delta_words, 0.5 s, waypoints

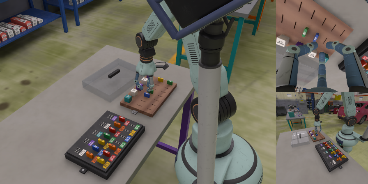R 35 806 1068, 1 100 -2, -51 -1 -86, 24, tips 0 -20 146, 17 10 146, -17 10 147. Base. Camera 904, 0 62 79, 100 0 0

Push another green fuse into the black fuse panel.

R right 21 down 51 away 51 tipaway 0 open 1t500500500i500500500m500500500 B500500500
